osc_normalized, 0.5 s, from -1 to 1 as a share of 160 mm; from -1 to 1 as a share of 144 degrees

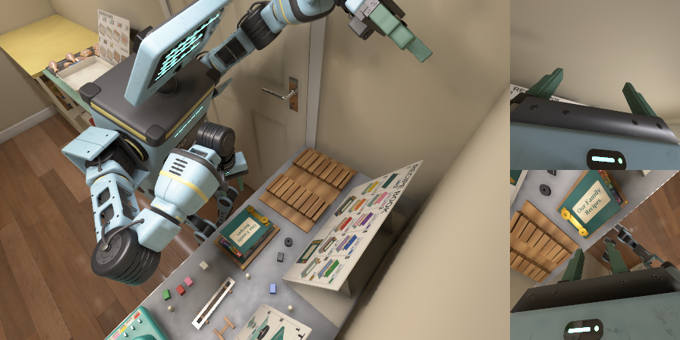R 388 -136 192, 0 0 -100, -72 -69 0, 42. L 734 3 587, 77 -54 -34, -32 -78 54, 110. Base. Camera 711 -472 811, -36 53 -77, 89 44 -12

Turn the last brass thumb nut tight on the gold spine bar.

done
